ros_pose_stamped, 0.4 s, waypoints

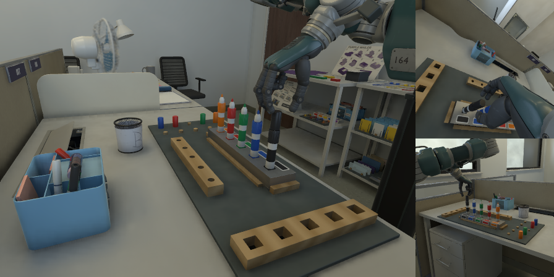R 501 -1 186, -1 1 -100, 96 -30 -1, 34, tips 15 22 124, 24 71 125, 6 72 125, -10 40 66, -21 39 59. Base. Camera 840 393 304, -38 -85 -36, -92 40 3
pose: {position: {x: 0.5011, y: -0.0008, z: 0.1862}, orientation: {x: -0.805, y: -0.593, z: 0.002, w: 0.005}}
gripper: {position: 0.0343}
thumb: {thumb_x: 0.0150, thumb_y: 0.0221, thumb_z: 0.1244}
index: {index_x: 0.0238, index_y: 0.0713, index_z: 0.1255}
middle: {middle_x: 0.0061, middle_y: 0.0716, middle_z: 0.1251}
ring: {ring_x: -0.0098, ring_y: 0.0399, ring_z: 0.0659}
little: {little_x: -0.0212, little_y: 0.0387, little_z: 0.0594}
base: {forward: 0.0000, left: 0.0000, turn_left: 0.000}

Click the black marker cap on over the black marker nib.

pose: {position: {x: 0.4822, y: 0.0010, z: 0.1818}, orientation: {x: -0.805, y: -0.593, z: 0.002, w: -0.001}}
thumb: {thumb_x: 0.0151, thumb_y: 0.0218, thumb_z: 0.1246}
index: {index_x: 0.0239, index_y: 0.0710, index_z: 0.1254}
middle: {middle_x: 0.0061, middle_y: 0.0708, middle_z: 0.1248}
ring: {ring_x: -0.0099, ring_y: 0.0400, ring_z: 0.0653}
little: {little_x: -0.0210, little_y: 0.0391, little_z: 0.0593}
base: {forward: -0.0001, left: -0.0001, turn_left: 0.000}
